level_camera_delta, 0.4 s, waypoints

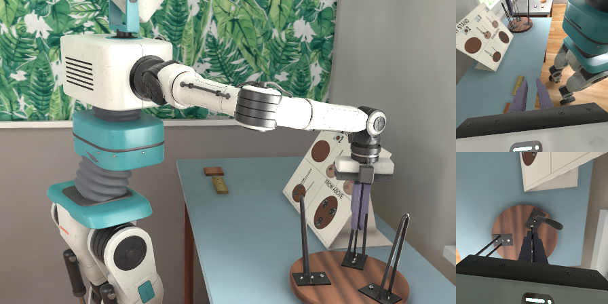R 333 528 1169, 0 100 0, 100 0 -6, 4. L -166 378 1819, 34 71 -62, -88 0 -48, 24. Base. Camera 666, 1 29 96, 100 -3 0

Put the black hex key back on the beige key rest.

R474460521502460489496 B500500500
